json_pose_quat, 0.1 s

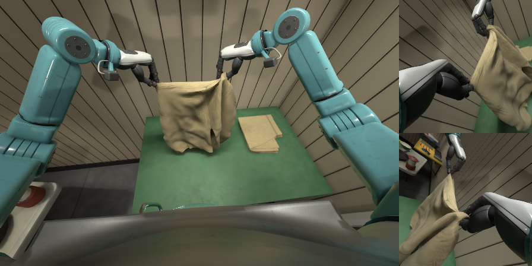R 527 -120 513, 11 19 -98, 53 82 21, 0, tips 21 42 123, 23 60 128, 3 49 125. L 516 131 512, 16 -14 -98, -73 65 -22, 0, tips 24 -46 120, 23 -58 128, 5 -37 120. Base. Head -4 54. Camera 89 -5 792, 58 -4 -81, -7 -100 0
{"right": {"position": [0.527, -0.120, 0.513], "rotation": [0.024, 0.281, 0.954, 0.105], "gripper": 0.000, "thumb": [0.021, 0.042, 0.123], "index": [0.023, 0.060, 0.128], "middle": [0.003, 0.049, 0.125]}, "left": {"position": [0.516, 0.131, 0.512], "rotation": [0.045, -0.408, 0.907, -0.099], "gripper": 0.000, "thumb": [0.024, -0.046, 0.120], "index": [0.023, -0.058, 0.128], "middle": [0.005, -0.037, 0.120]}, "base": [0.000, 0.000, 0.000], "head": [-0.067, 0.950]}

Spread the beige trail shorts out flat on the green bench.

{"right": {"position": [0.529, -0.126, 0.513], "rotation": [0.026, 0.283, 0.954, 0.099], "thumb": [0.019, 0.069, 0.109], "index": [0.018, 0.026, 0.113], "middle": [0.005, 0.039, 0.119]}, "left": {"position": [0.517, 0.137, 0.511], "rotation": [0.047, -0.410, 0.906, -0.096], "thumb": [0.019, -0.065, 0.110], "index": [0.018, -0.025, 0.113]}}
